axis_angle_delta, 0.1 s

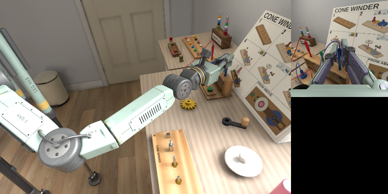R 830 529 939, 39 92 -4, 92 -39 -5, 8. Camera 927 -107 1286, -48 61 -63, 84 52 -13

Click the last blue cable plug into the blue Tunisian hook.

position: -0.2 0.2 -1.1; rotation: -0.67 -0.74 0.00 4.5; gripper: 0.0
